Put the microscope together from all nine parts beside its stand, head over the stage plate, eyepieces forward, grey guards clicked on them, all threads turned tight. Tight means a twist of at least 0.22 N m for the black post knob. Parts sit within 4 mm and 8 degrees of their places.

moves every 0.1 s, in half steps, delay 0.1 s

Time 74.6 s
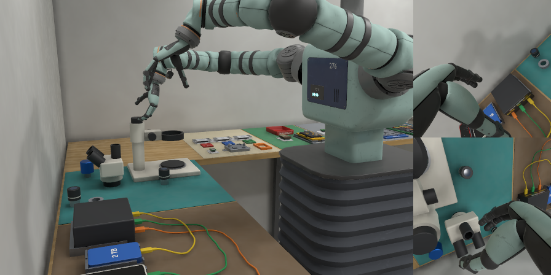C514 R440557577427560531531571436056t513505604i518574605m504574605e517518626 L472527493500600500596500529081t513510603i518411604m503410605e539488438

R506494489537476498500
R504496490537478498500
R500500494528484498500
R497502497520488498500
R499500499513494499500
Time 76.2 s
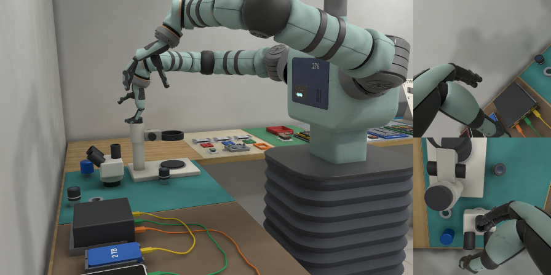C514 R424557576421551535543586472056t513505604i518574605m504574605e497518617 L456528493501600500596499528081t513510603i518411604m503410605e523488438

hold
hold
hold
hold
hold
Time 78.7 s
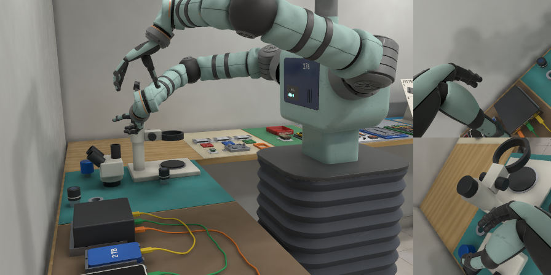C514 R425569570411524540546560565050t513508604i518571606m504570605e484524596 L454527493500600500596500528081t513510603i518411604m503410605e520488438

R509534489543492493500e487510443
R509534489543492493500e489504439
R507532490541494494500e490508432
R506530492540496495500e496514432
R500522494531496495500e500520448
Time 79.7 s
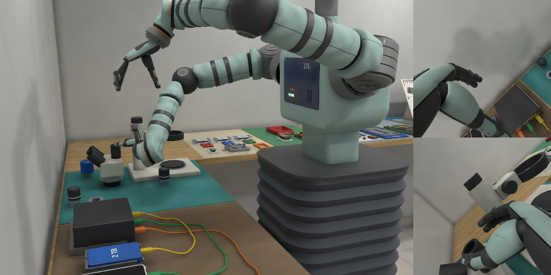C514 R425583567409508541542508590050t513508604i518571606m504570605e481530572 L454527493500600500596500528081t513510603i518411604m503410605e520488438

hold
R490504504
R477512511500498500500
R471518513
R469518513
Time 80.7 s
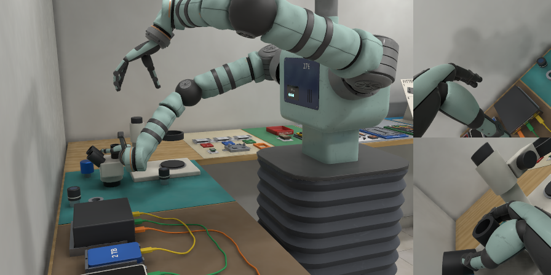C514 R412590573409508541541509591050t513508604i518571606m504570605e484540569 L454527493500600500596500528081t513510603i518411604m503410605e520488438

R483500508
R491498505
hold
hold
R504494499
hold
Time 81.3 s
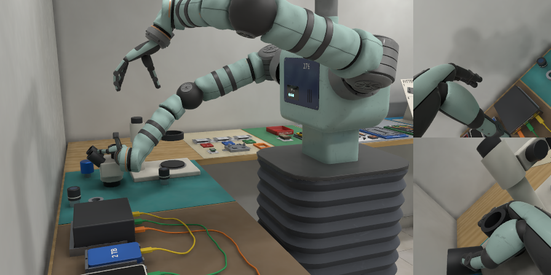C514 R408591574409508540541509591050t513508604i518571606m504570605e484543567 L454527493500600500596500528081t513510603i518411604m503410605e520488438

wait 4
Rt500502500i500487500m500487500
Ri501487501m499486501
Ri501477495m500478492
Ri500477493m501479490
Ri499478491m501480489
Ri498480488m501483486
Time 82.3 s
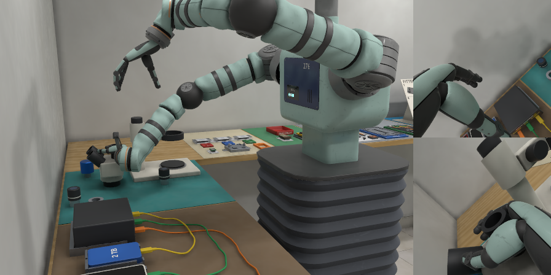C514 R408591574409508540541509591026t513510604i519548602m504549600e484542567 L454527493500600500596500528081t513510603i518411604m503410605e520488438

Ri498486489m500485485
Ri498491491m501486484
Ri499495492m500490483
Ri499496492m500494486
R504494499i500496491m500498489
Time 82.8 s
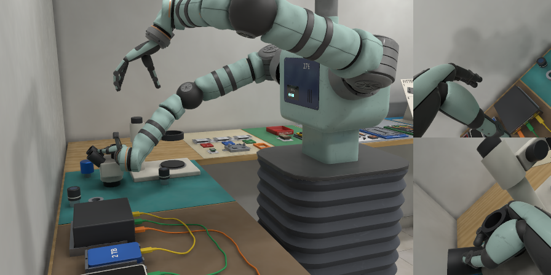C514 R408591574409508540541509591003t513510604i516527588m505525579e484542567 L454527493500600500596500528081t513510603i518411604m503410605e520488438

Ri500497491m500501492
Ri501498492m500502493
Rt497500499i501499492m500502492
Rt495500499i501500493m500502492
R507494499i500501494m500502492
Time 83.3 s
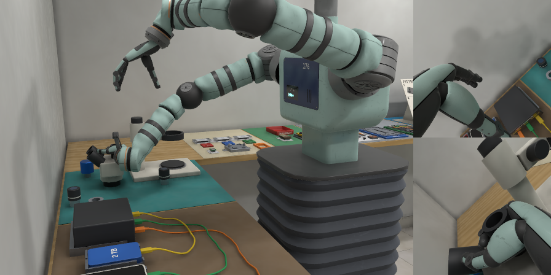C514 R408591574409508540541509591001t512510604i516524575m505525567e484542567 L453527493500600500596500528081t513510603i518411604m503410605e520488438

Ri499502495m500502492
Ri498503495m500502491
Ri498503495m500502491
hold
hold
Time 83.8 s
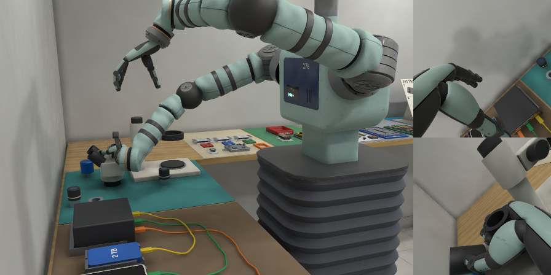C514 R408590575409508540541509591004t508510603i515527568m504525565e484542567 L454527493500600500596500528081t513510603i518411604m503410605e520488438

Rt499500500
Rt498500500 L504498496
R504480496t496501499 L512502483500502500500
R504462496t495501499 L523508467500504500500
R505448482501492499500 L538514444500506500500
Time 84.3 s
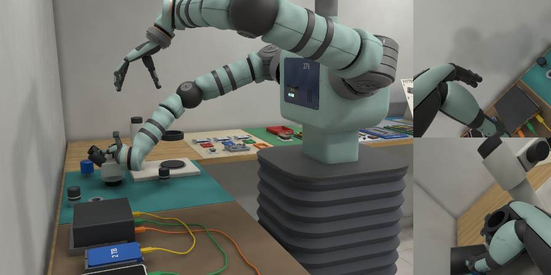C514 R408590574409508540541509591004t506510603i514528568m504525564e484541568 L454528492500600500596500527081t513510603i518411604m503410605e521488436

R506444466499480499500 L553516428500508500500
R508444454499474499500 L561518417500508500500
R508452448499472499500 L563520415500508500500
R507460446499470499500 L560522415500510500500
R506466448499470499500 L556524416500510500500
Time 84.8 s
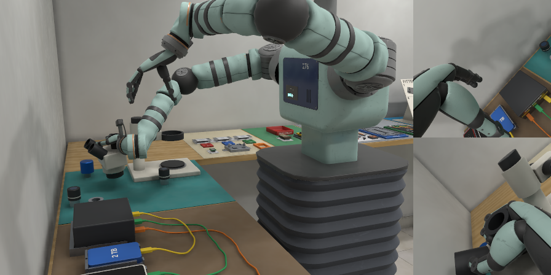C514 R408579565403508523524508597004t503510602i514528568m504525563e481530574 L467534473500600500598500521081t513510603i518411604m503410605e532491414

R506468448499470499500e494466500 L556524416499510499500
R508466448500470497500e494464497 L559524417499508499500
R508466448499470496500 L560524415501508499500
R510464449497468497500 L559522417501510499500
R511466448499468499500 L560524418499510499500
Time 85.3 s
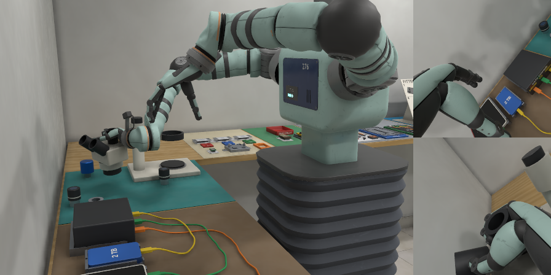C514 R408572549401509495495508600004t503510602i514528568m504525563e479521575 L481541450499600500599501512081t513510603i518411604m503410605e554498394

R511466448500470497500 L559524419499508499500
R510466449500470497500 L557522418500508500500
R508466451499470496500 L557522418500510500500
R511468451499470496500 L556522419500510500500
R515468452500468497500 L557524421500508500500
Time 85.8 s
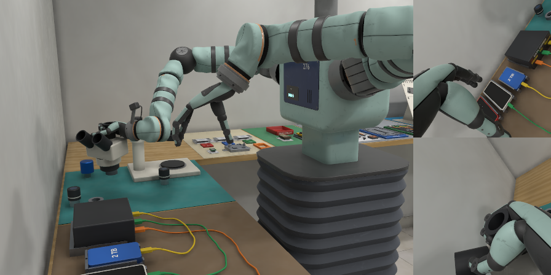C514 R410564533406508466467509594004t503510602i514528568m504525563e479513576 L497548427499600500600501502081t513510603i518411604m503410605e583499386

R515466455500468497500 L556524422499508499500
R517466459500470497500 L553522428499510499500
R518466461500470497500e504462502 L541520444
R518468464502468496500e506460503 L526520464499504501500
R521468467502468496500e506466506 L515512483
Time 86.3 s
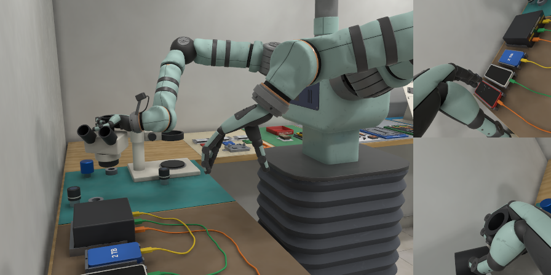C514 R414557520420508440441509580004t503510602i514528568m504525563e480505577 L510556407500600501600500495081t513510603i518411604m503410605e604494389

R523466469500470497500e507466507 L506502497
R525466471500470497500
R526466475500468497500
R529464478500468497500
R532466478503470497500
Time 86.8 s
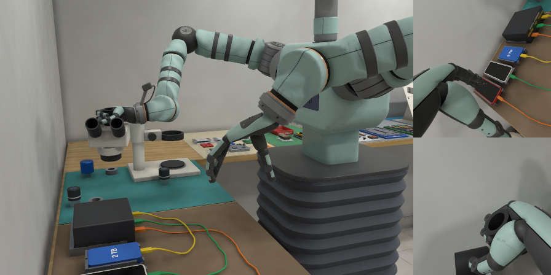C514 R420550509441508420420509559004t503510602i514528568m504525563e482496580 L511558404499600500600501494081t513510603i518411604m503410605e605493390

R532466481503470497500
R532466484501468499500
R534466487501468499500e510488534
R536468491501470499500e510492537
R526476498501480499500e508492523
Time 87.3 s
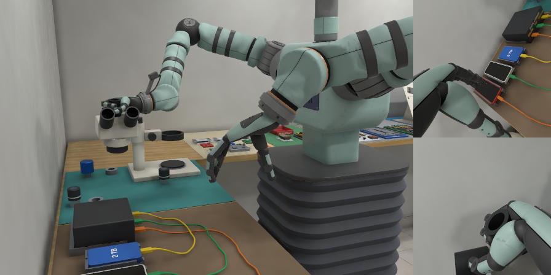C514 R430543503467509406406509534004t503510602i514528568m504525563e484491587 L511558404499600500600501494081t513510603i518411604m503410605e605493389

R510486502503492497500
R504492502
hold
R503492503501500499500
R503492503
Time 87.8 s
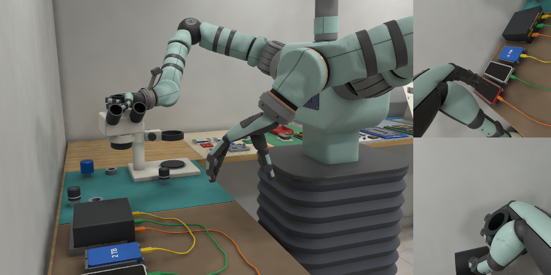C514 R433541502476509403404510525004t503510602i514528568m504525563e485490590 L511558404499600500600501494081t513510603i518411604m503410605e605493389

L506494503
L507492504
hold
hold
hold
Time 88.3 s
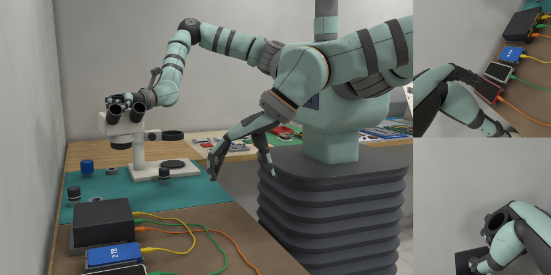C514 R433541502476508403404510525004t503510602i514528568m504525563e485490590 L512557404499600500600501494081t513510603i518411604m503410605e605493390

R520482498503488500500
R537470495501474499500
R544466497503470497500 L506496503500500500500
R545466501504468499500
R547466503503468500500
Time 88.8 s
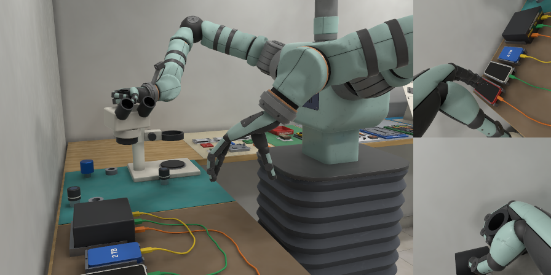C514 R440537500493509401401510508003t502510602i514528568m504525563e487488595 L512557404499600500600501494081t513510603i518411604m503410605e605493390

R547466505501468499500
R546468508501468499500
R548468510503468500500
R551466513503468500500e520502539
R553466515503468500500e520498533
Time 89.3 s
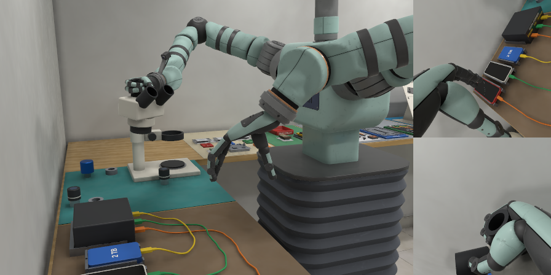C514 R453529502522508403403510478003t502511602i514528568m504525563e492489606 L512557404499600500600501494081t513510603i518411604m503410605e605493390

R555466517503468500500
R553466518503468500500
R555468517503468500500
R555468517503468500500
R555470517503468500500
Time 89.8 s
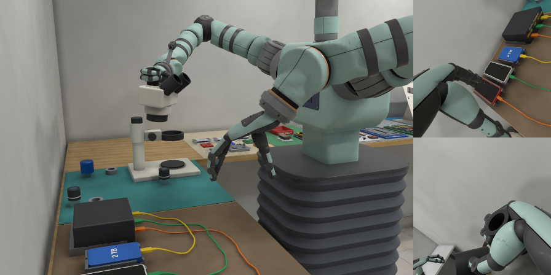C514 R468522507549508413413509451003t503510602i514528568m504525563e498486613 L512557405499600500600501494081t513510603i518411604m503410605e605493390

R555472517504468499500
R553472518503466500500
R552474520503466500500
R552478520503468500500
R550482521503468503500
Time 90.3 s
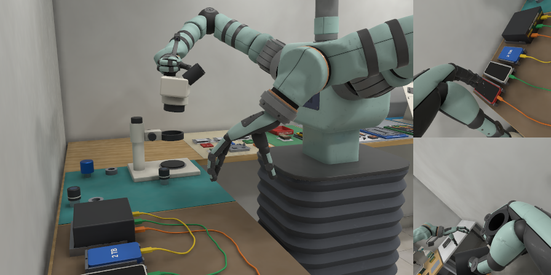C514 R482516512572508432431510428003t502511602i514528568m504525563e502480614 L512557405499600500600501494081t513510603i518411604m503410605e605493390

R550492524503468503500
R549504522503468500500
R542528518503472500500
R534548515501478501500
R521544508501486501500
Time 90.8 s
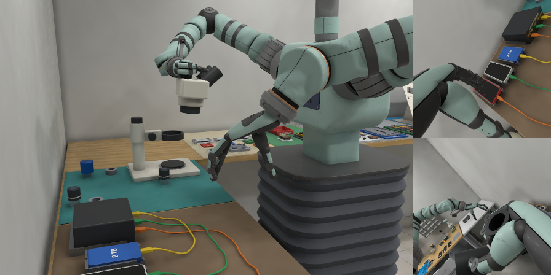C514 R495520518588508453453510412003t502511602i514528568m504525563e501480613 L512557405499600500600501494081t513510603i518411604m503410605e605493390

R508530503
R504518502
R504508502 L504496502
R504500502
hold
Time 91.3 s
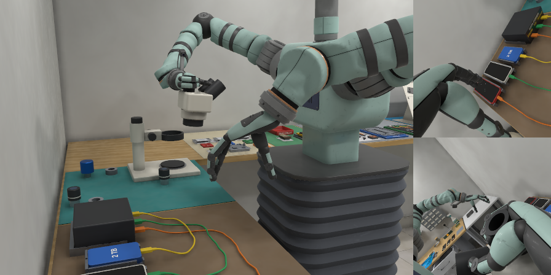C514 R496528519590507457456510411003t502511602i514528568m504525563e497484611 L512557405499600500600501494081t513510603i518411604m503410605e605493390

hold
hold
B500497500
B501490500
B501480501
B500469501
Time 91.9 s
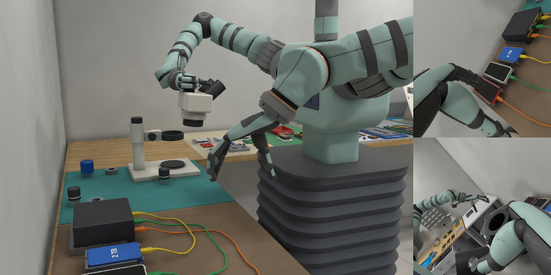C514 R496528519590507457456510411003t502511602i514528568m504525563e496484613 L512558405499600501600501494081t513510603i518411604m503410605e604493391

B500459501
B501451501
R501494510503500503500 B501444501
R501494501504500504500 B501439501
B501436502
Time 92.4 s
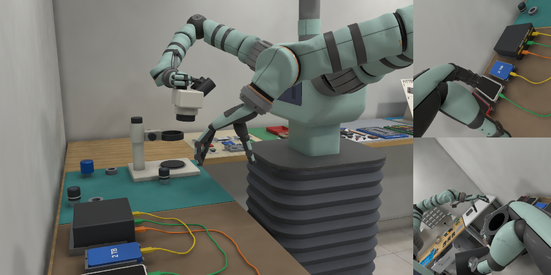C514 R489528543590507457457510410003t502511602i514528568m504525563e489484635 L505557429499600500600501494081t513510603i518411604m503410605e598493414

B501435502
B501435501
B501437501
B501442502
B501448502
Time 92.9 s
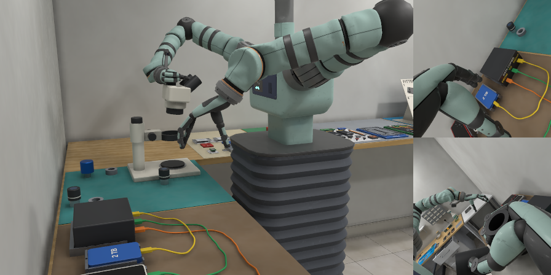C514 R478528576590508458457510410003t502511602i514528568m504525563e478484668 L495557463499600500600501495081t513510603i518411604m503410605e588493448

R506492494504500504500 B501455501
B501464500
B500475500
B500485501
R507492490
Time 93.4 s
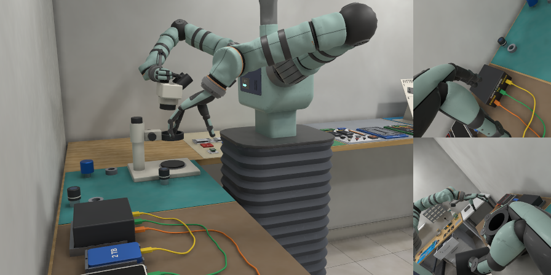C514 R470529599590509458457510410003t502511602i514528568m504525563e471483690 L488557485500600500600500495081t513510603i518411604m503410605e582493470

hold
hold
R503494500
hold
hold
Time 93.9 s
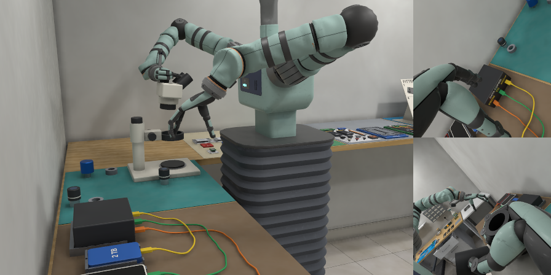C514 R471528598591509458458511410003t502511602i514528568m504525563e470484691 L488558484499600500600501495081t513510603i518411604m503410605e581493471

hold
hold
hold
R504514499
R503540500
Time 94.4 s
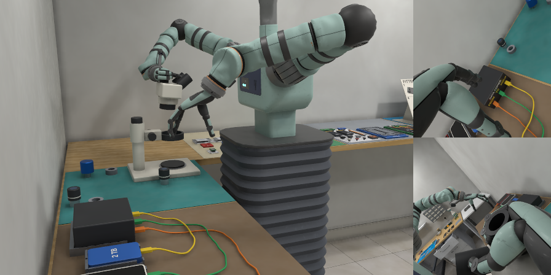C514 R470528599591509458458511410003t502511602i514528568m504525563e470484691 L488557485499600500600501495081t513510603i518411604m503410605e581493471

R501562501
R500572503
R501556504
R503534503
R506516500
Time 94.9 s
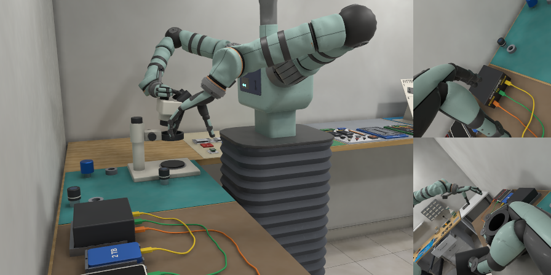C514 R470545599591508458458510410003t502511602i514528568m504525563e464493687 L488557485499600500600501495081t513510603i518411604m503410605e581493471

R506506500
hold
hold
R501494501
hold
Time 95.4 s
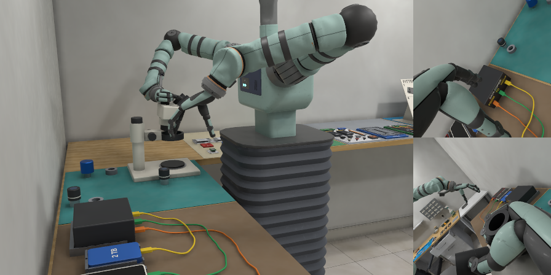C514 R471548599591509458458511410003t502511602i514528568m504525563e463495687 L488557485499600500600501495081t513510603i518411604m503410605e581493471

hold
hold
R504496502504500499500
R503498500506502494500
R503500500506502492500
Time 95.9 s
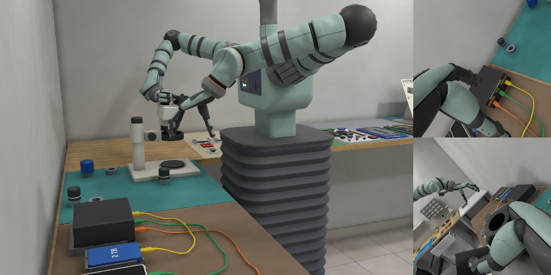C514 R470549599591507458458512410003t502511602i514528568m504525563e463495687 L488557485499600500600501495081t513510603i518411604m503410605e581493471

R501502501507502490500
R501508501506500494500
R503514500504500499500
R503514500
R504512502e493508487
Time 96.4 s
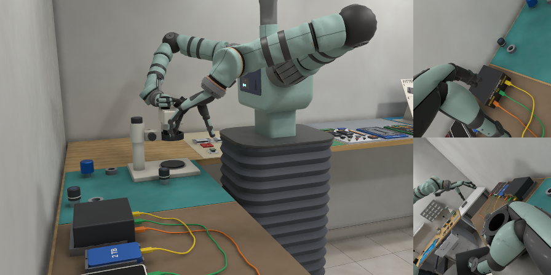C514 R470553598591502458458518411003t502511602i514528568m504525563e462498685 L488557485499600500600501495081t513510603i518411604m503410605e581493471

R504506502e495506489
R503500503e497506494
R501496501e499500496
Re497498494
R504494502
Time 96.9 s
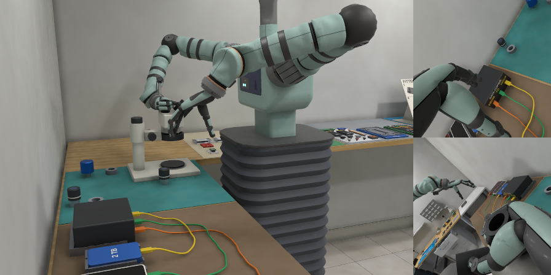C514 R470555598591502458458518411003t502511602i514528568m504525563e461500684 L488557485499600500600501495081t513510603i518411604m503410605e581493471

hold
hold
R503494500501500501500
hold
R503494503
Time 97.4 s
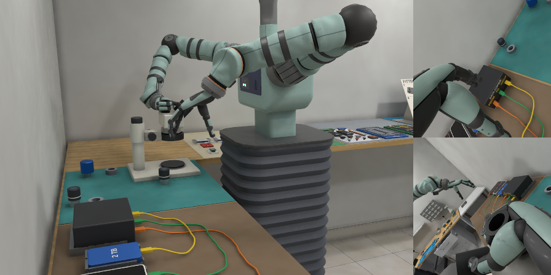C514 R470555598591501458458518411003t502511602i514528568m504525563e461500684 L488557485499600500600501495081t513510603i518411604m503410605e581493471

R503498503503500500500
R504502502504500499500
R503502500
R503502500
R503506500501500501500
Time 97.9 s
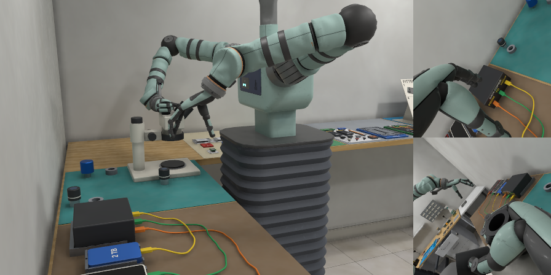C514 R470557598591500458458519411003t502511602i514528568m504525563e460501684 L488557485499600500600501495081t513510603i518411604m503410605e581493471

R503510500
R503512503
R503512503
R503512500
R503510500
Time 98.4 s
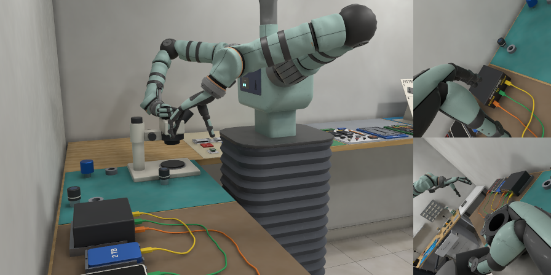C514 R470562599591500458459519411003t502511602i514528568m504525563e459505683 L488557485499600500600501495081t513510603i518411604m503410605e581493471

R501504501e496502490
Re496502493
hold
R500502503
hold
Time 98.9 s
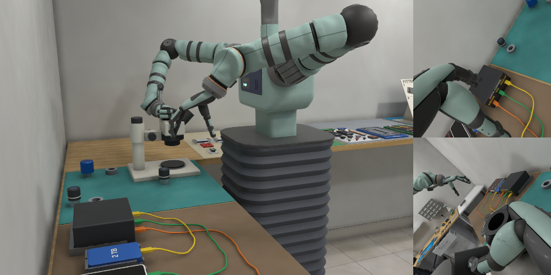C514 R471563598591502458458519411003t503510602i514528568m504525563e459505682 L488557485499600500600501495081t513510603i518411604m503410605e581493471

hold
R500500506
R498500507
hold
R500500506
hold
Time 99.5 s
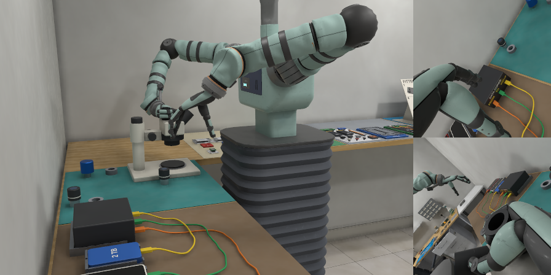C514 R470563599591502458458519411003t503511602i514528568m504525563e459505682 L488557485499600500600501495081t513510603i518411604m503410605e581493471

hold
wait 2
R501500504503498497500
hold
R501500504500498497500
hold
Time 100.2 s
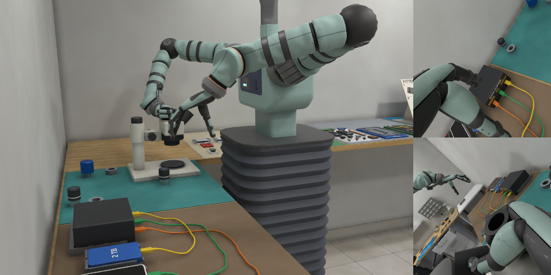C514 R470563599591502458459520411003t503511602i514528568m504525563e459504682 L488557485499600500600501495081t513510603i518411604m503410605e581493471

hold
hold
Ri501500508m500502512
Ri502505512m500507516
Ri503510514m500508516
Rt498501500i503512514m500511516
